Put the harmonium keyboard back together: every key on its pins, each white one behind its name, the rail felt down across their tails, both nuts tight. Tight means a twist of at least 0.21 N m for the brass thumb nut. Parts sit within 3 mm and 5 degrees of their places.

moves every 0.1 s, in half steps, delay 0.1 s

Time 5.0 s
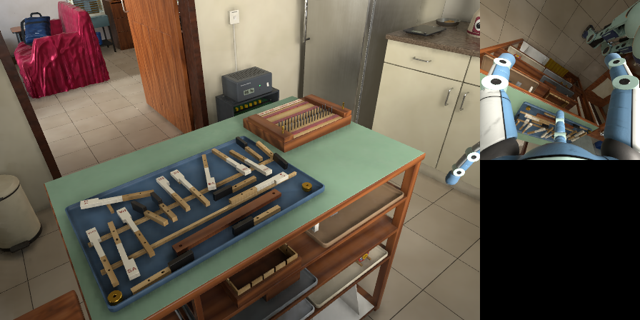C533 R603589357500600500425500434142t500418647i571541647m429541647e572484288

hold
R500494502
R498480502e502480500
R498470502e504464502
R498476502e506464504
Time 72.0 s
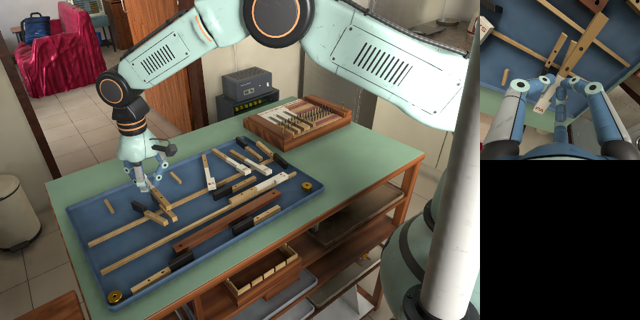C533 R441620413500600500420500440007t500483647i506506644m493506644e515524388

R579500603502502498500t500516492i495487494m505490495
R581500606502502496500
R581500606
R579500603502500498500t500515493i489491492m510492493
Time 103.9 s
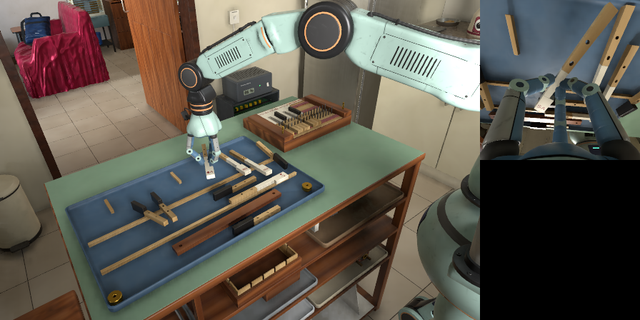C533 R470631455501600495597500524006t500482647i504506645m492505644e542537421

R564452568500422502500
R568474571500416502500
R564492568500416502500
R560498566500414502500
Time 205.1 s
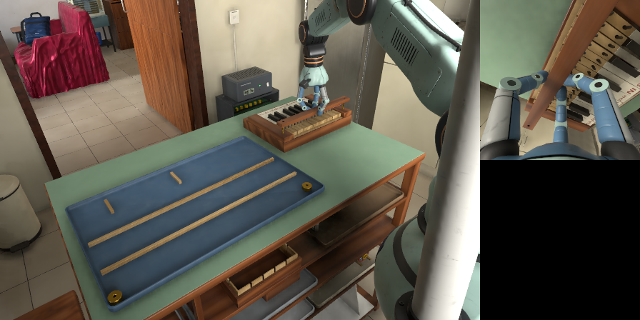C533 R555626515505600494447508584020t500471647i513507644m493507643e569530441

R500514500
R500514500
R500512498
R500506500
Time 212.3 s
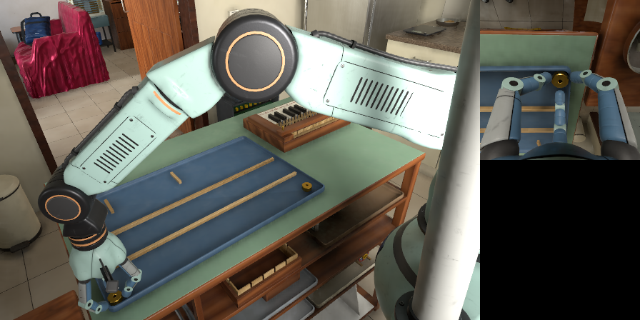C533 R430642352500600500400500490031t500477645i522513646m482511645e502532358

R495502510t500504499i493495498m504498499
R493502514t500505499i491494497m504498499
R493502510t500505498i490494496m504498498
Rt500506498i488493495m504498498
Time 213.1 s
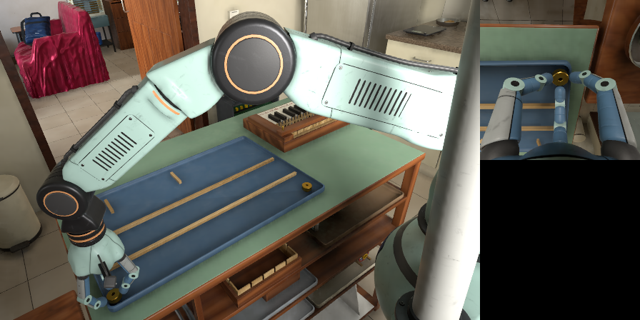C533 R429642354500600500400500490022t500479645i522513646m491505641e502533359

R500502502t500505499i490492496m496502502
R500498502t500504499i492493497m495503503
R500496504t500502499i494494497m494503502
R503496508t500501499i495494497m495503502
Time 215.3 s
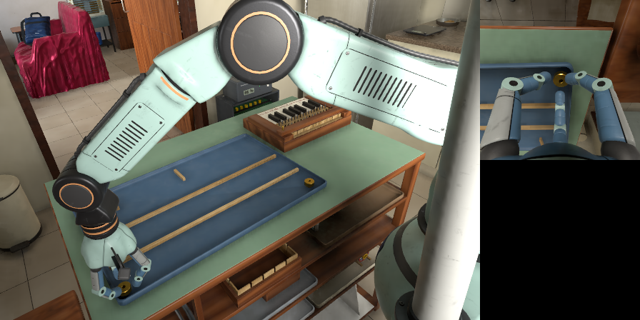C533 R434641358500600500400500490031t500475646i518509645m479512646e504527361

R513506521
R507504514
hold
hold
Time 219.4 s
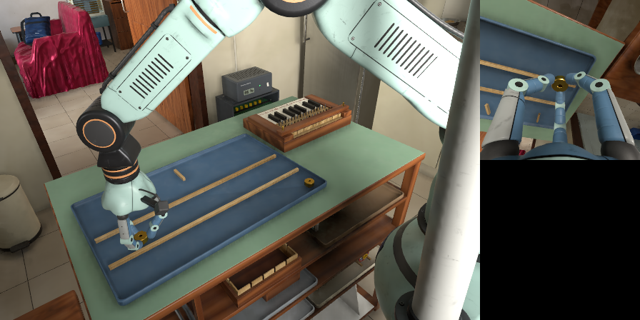C533 R446620372499600500409499458021t500482646i516509646m483510646e516509368

R586494600500486498500
R586498600500484498500
R586500600500484498500
R588502602500484498500
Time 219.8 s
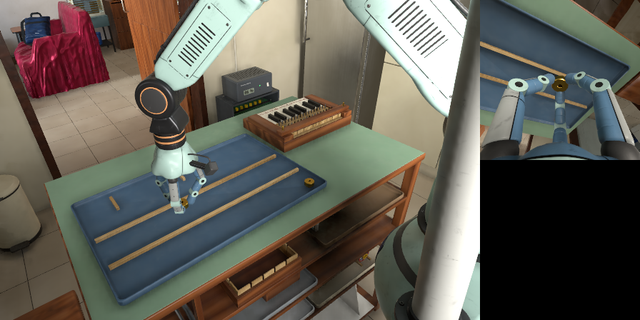C533 R465619393499600500415499448021t500482646i516509646m483510646e527500378

R586502600500484498500
R586500600502482500500
R586500600502482500500
R586500602502480498500
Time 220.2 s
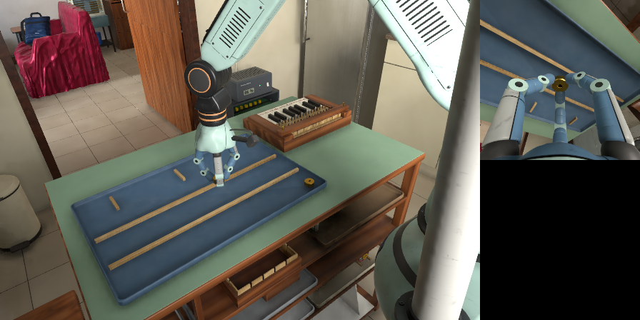C533 R483619415499600499422499437021t500482646i516509646m483510646e537495387

R586500602500480498500
R586500600500480498500i479489488m519487489
R586500602502480498500
R584500600502480498500
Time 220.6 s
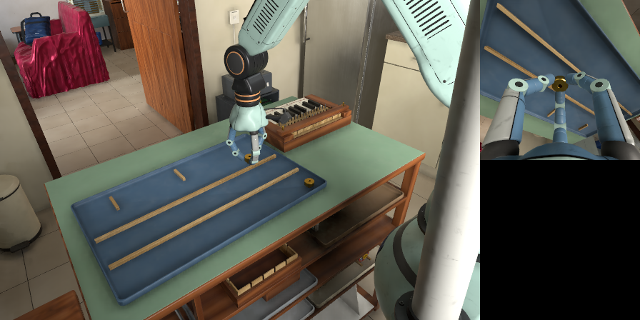C533 R502619436499600499432499426021t500482646i516509646m483510646e546493397

R588500602502480498500
R586500600502482500500
R586500600502482500500
R586500602502480498500
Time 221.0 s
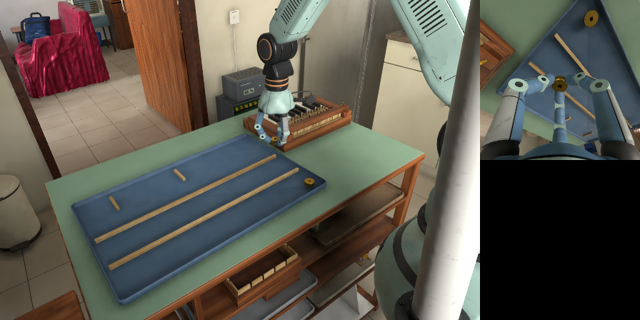C533 R521619458499600499444499417021t500482646i515509646m482509646e555495406

R586502600500480498500
R584502602500482498500i481488488m520489488
R586500602502482500500
R586500600502482500500
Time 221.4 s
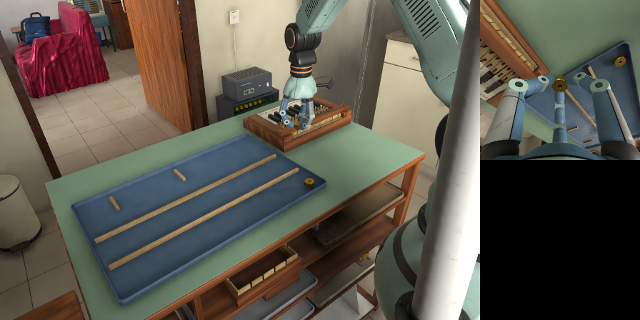C533 R540619480500600499456499410021t500482646i515509646m483509646e562500417

R586500600502482498500
R584500600502484498500
R584500600502486500500
R586500600502486500500
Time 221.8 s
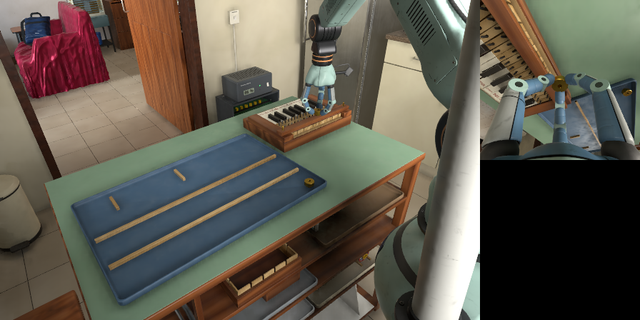C533 R558619501500600499468499405021t500482646i516509646m483510646e571508428

R586502600502486498500
R584502598502488498500
R578506591502490500500
R569508581502492500500
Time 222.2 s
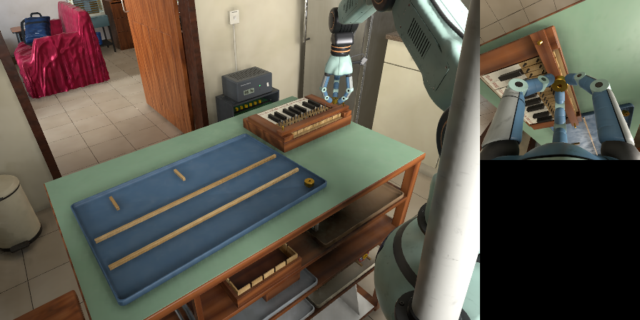C533 R577619522500600499477499403021t500482646i516509646m483510646e580524440

R545516553502494500500
R524520530
R509514513
hold
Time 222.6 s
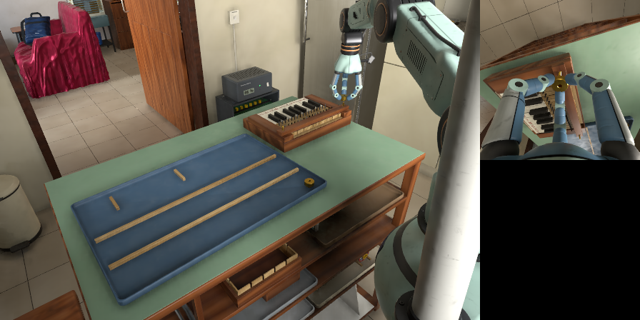C533 R586623532499600499481499402021t500482646i516509646m483510645e587542447

hold
hold
R500502500
R502504500
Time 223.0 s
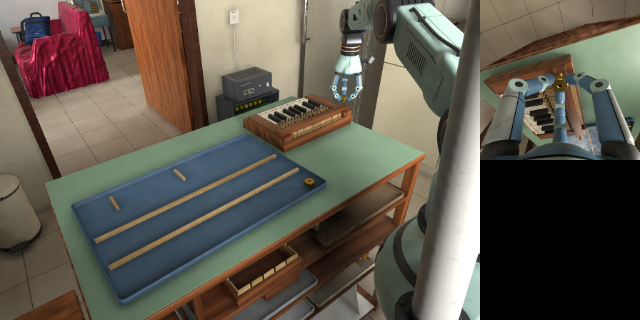C533 R586623533500600500481500402021t500482646i516509646m483510645e587542448

R500506500
R498506498
R498506498
R498504500
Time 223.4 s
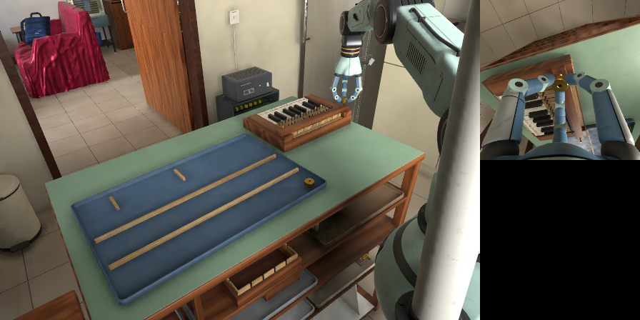C533 R586625532500600500481500402021t500482646i516509646m483510645e587543448

R500506500
R500508500
hold
hold
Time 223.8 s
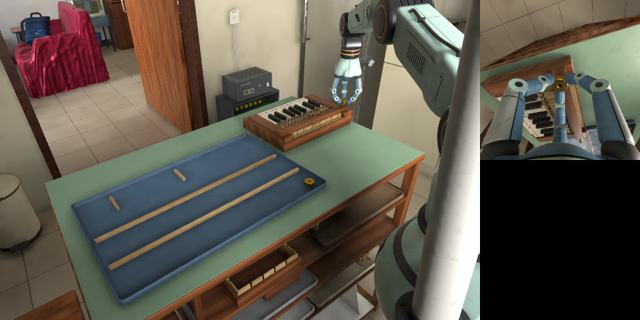C533 R586626532500600500481500402021t500482646i516509646m483510645e587543448

hold
R498506500
R498510502500502500500
R498510502500516500500
R498506500500534500500
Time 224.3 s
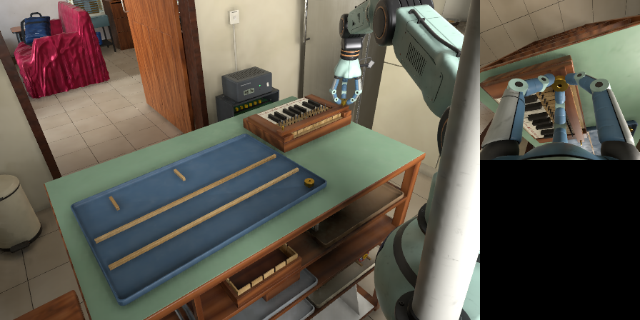C533 R586627532500600500480500402021t500482646i516509646m483510645e587544448

R498504500500560500500i479488488m518486489
R498504500500584500500
R498504500500602500500
R498504502498610500500
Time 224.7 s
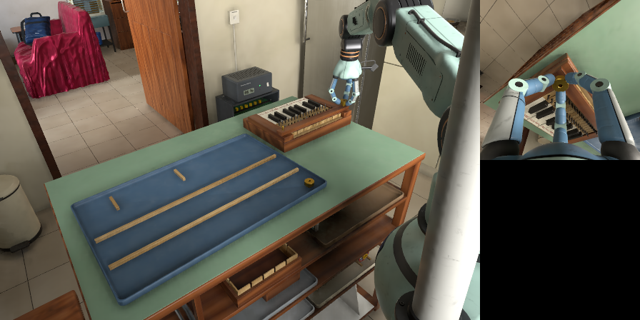C533 R586627532500600500442500418021t500482646i517508646m484510645e587544448

R498504502498612500500
R498504502500612500500i478490488m516486490
R498504500502612500500
R498504502500612500500
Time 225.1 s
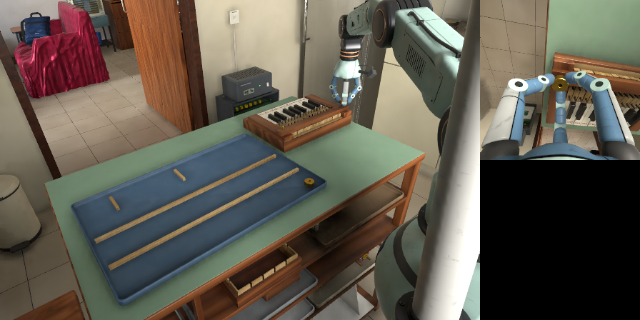C533 R586627532500600500401500486021t500482646i517508646m485510645e587545448

R498504502500612500500
R498504502500614500500
R498504502500614500500
R500504502500612500500
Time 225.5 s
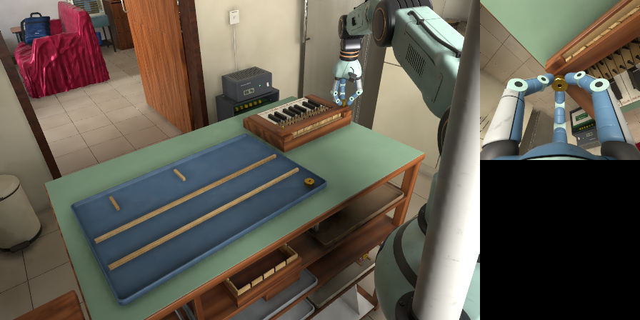C533 R586627532501600500423501564021t500481646i516508646m483509645e587545448

R500504502502612500500
R500504502502612500500
R500504502500612500500
R500504502500614500500
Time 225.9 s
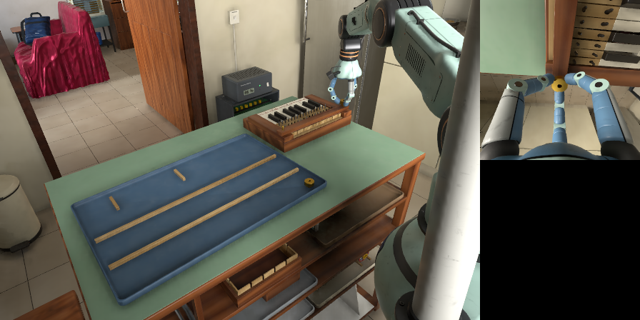C533 R585627532500600500495500600021t500481646i516508646m483509646e587544448

R500504502500614500500
R500504500502612500500
R500504500502614500500m519488488
R500504500500612500500
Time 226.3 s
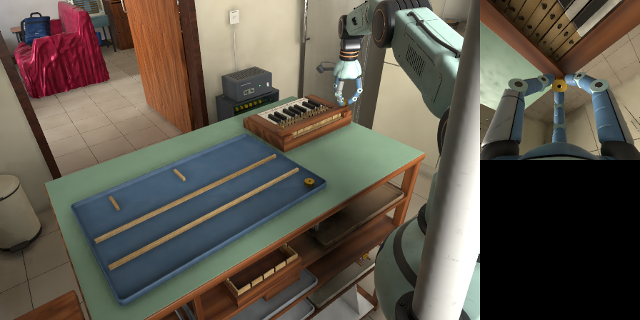C533 R586627532500600500571500571021t500482646i515509646m483509646e587544448

R500504500500612500500
R500504500500614500500
R498504500500614500500
R498504500500612500500
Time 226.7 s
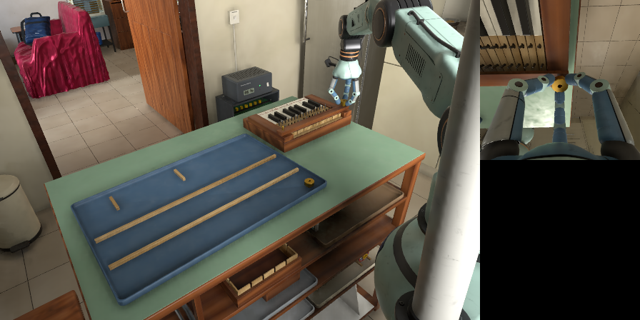C533 R586627532500600500600500495021t500482646i515509646m483509646e587544448

R498504500500612500500
R498504500500612500500
R498504500500612500500
R498504500500604500500
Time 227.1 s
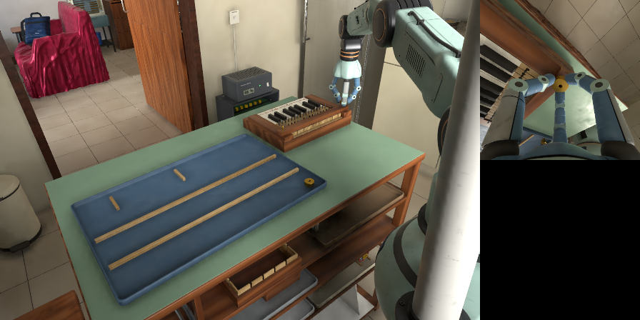C533 R586627532500600500564500423021t500482646i516509646m483510645e587545448

R498504500500568500500
hold
hold
hold
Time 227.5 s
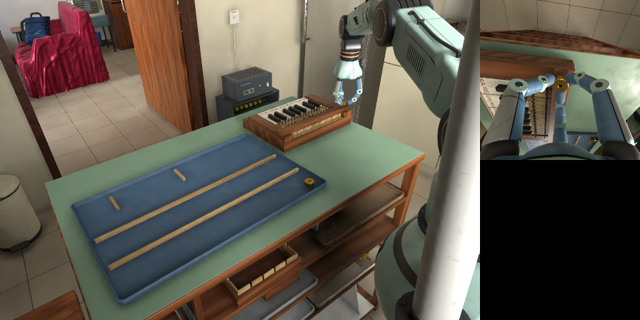C533 R586627532500600500520500402021t500482646i516509646m483510645e587544448

R498502500500498500500t500508496i489494494m509493495
R498500500500492500500t500501500i499500500m501500500
R498500500500474500500t500498500i502501500m498501500
R498502500498452500500t500496500i503501500m497502500
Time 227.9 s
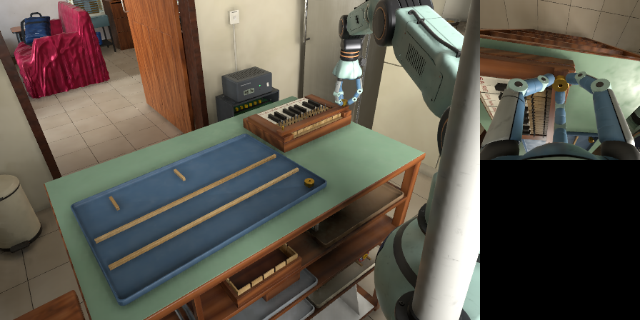C533 R586627532500600500525500403024t500481646i517510647m483510646e587544448

R498502500498424500500
R500500502500404500500
R500498502500394500500m501500500
R500500500500392500500m501499500
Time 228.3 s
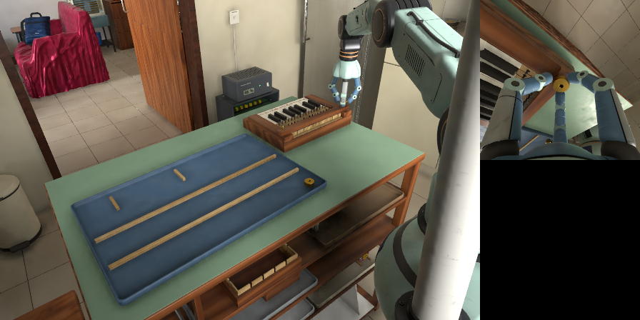C533 R585627533500600500575500434029t500478646i520511647m480512646e586545448

R500502500500392502500i501501500m500499500
R502500500500390502500
R502500500500390500500
R500500500500392500500
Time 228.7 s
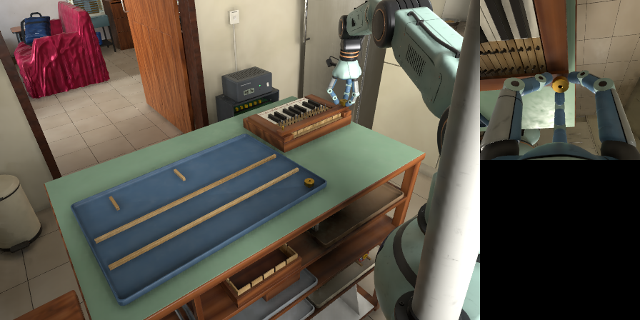C533 R586628532500600500600500509030t500478646i521511646m480511646e587545448

R500500500500392500500t500499500m500501500
R500500500500392500500
R500500500500392500500
R500500500500392500500
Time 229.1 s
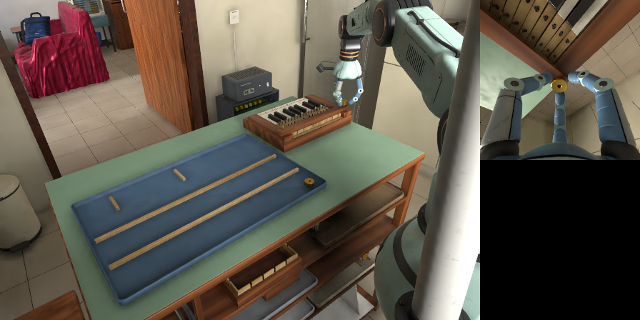C533 R585627533500600500562500579031t500477646i521512647m480512646e587544448

R500500500500394500500t500499501m499500501
R500500500498392500500i500501500
R500500498498392500500
R500500500500392500500
